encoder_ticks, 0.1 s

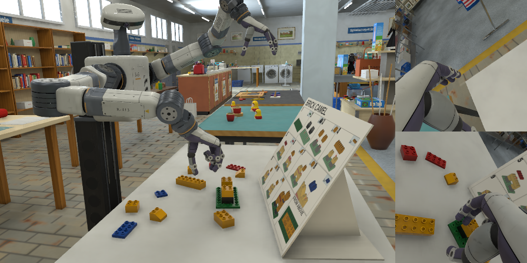R joints 59 83 -65 97 108 -53 -39, 503 -424 75, 0 0 -100, 72 69 0, 44, tips 15 17 124, 24 76 125, 6 76 125, -10 40 66, -21 39 60. L joints 112 8 -73 66 70 -97 54, 629 -11 409, 0 0 -100, -100 0 0, 96, tips 15 12 123, 21 -106 124, 4 -106 125, -13 -107 122, -28 -104 102. Torso joints 587. Base. Camera 715 -1287 383, -25 94 -22, 97 25 -4
2714,2996,1308,3153,3277,1443,1602,44,15,17,124,24,76,125,6,76,125,-10,40,66,-21,39,60,3319,2137,1217,2795,2844,947,2667,96,15,12,123,21,-106,124,4,-106,125,-13,-107,122,-28,-104,102,587,0,0,2048

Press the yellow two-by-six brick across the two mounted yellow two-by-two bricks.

2700,3005,1312,3179,3328,1413,1499,44,15,17,124,23,77,125,6,76,125,-10,41,65,-21,39,60,3319,2137,1217,2795,2844,947,2667,96,15,12,123,21,-106,124,4,-106,125,-13,-107,122,-28,-104,102,587,0,0,2048
